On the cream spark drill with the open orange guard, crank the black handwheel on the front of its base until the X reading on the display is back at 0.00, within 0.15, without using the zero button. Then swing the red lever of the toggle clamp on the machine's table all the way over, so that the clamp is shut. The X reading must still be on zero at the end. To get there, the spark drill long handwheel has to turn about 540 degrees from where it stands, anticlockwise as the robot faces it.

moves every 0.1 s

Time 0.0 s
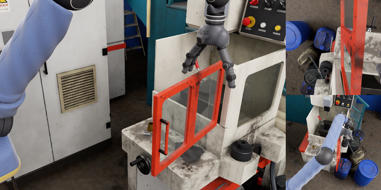C526 R555598482500600500432500574152t500408677i515590678m485591678e452519435

R498498500t500501500i500499500m500499500
R496496502t500509500i500491500m500491500
R493493504501501499500t500512500i500488500m500488500
R487485509503502497500t500511500i500489500m500489500e492497486
R480477514505504495500t500508499i500490499m500489499e485494480
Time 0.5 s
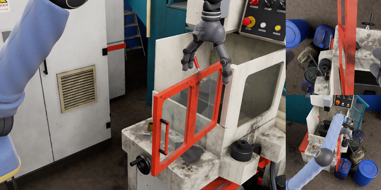C526 R552594485503600503434500575133t500421677i515577679m485577678e449518432

R473471521507505494500t500506500i500490500m500489500e478491476
R468469527509506494500t500506500i500489500m500489500e478494471
R466471532511507494500t500506500i500489500m500488500e486503462
R466477535513508495500t500507500i500489500m500488500
R467486536514508496500t500508500i500489500m500488500
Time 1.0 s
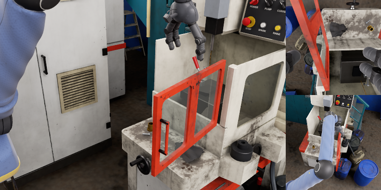C526 R535580502516597519445493583105t500432677i515560678m485558678e438516414

R467493539516508497500t500508500i500489500m500488500
R467502541517507499500t500509500i500488500m500488500
R467511540518507500500t500509500i500488500m500488500
R469520538519506501500t500509500i500488500m500488500
R471526535519505503500t500509500i500488500m500488500
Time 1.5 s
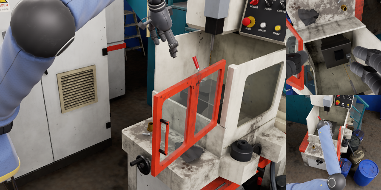C526 R519585524523586545456468584073t500445677i515542678m485540678e446535392

R473532533519505505500t500509500i500488500m500489500
R475537531518504506500t500511500i500494500m500495500
R476540527518503506500t500512500i500494500m500496500
R476542524518502507500t500512500
R477546520518502508500t500501500i500498500
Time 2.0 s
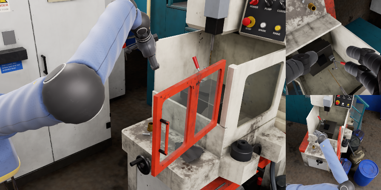C526 R506606540519570569467438572047t500462677i515531678m485531678e461564378

R478547518518502508500t500506498i500494498m500494498
R479549515517502508500t500506500i500499500m500499500
R479550513517501509500t500506499i500497499m500497499
R479551510517501509500t500511498i500494499m500493499
R480550507516501509500t500501500i500502500m500502500
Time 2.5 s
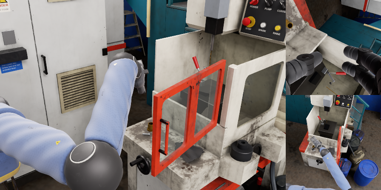C526 R495633548513547587482415549031t500472675i515526677m485525677e469603367

R480548505515500509500i500504501m500504501
R481544503514500509500
R482541501513501508500e485583485
R483538499512501508500e480576488
R484537497511501508500e474578488
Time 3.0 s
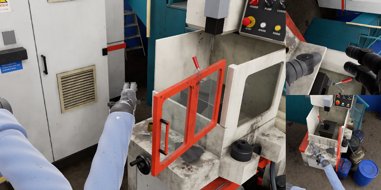C526 R486655549509525596497403526039t500468676i515530678m485530678e465644360

R483536496511501507500e468579489
R483536494511501507500e462577491
R483536492511501508500e455575491
R483537491511501509500e449570491
R483537489511502509500e443563491
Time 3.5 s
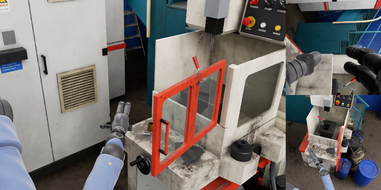C526 R479673546509508599510401507040t500468676i515530678m485530678e444684356

R483538486511504508500e438556491
R483539483510505509500e432551491
R483540481510506510500e428545493
R485542479510508510500
R487543477509510510500
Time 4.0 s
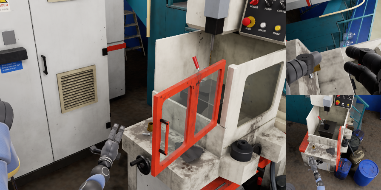C526 R470695536520490597527405484040t500468676i515530678m485530678e406711353

R489541476507512510500
R492539477505514510500
R496537479503515509500
R499535481502516509500
R503532483501517509500
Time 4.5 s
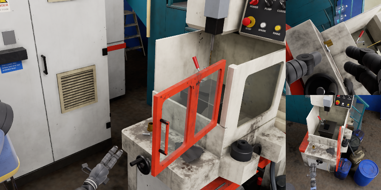C526 R468719522551487585537414465040t500468676i515530678m485530678e366724357

R504530486500517508500
R506529488499517507500
R507527490498517507500e458518527
R508523492497515506500e466517527
R507519494497513505500e470516527
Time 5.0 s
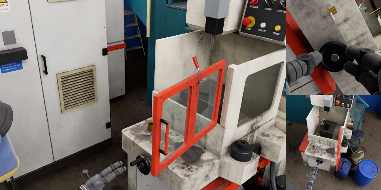C526 R473734515575497566535417456040t500468676i515530678m485530678e341735372

R505513496498510504500
R503508498499506503500
hold
hold
hold
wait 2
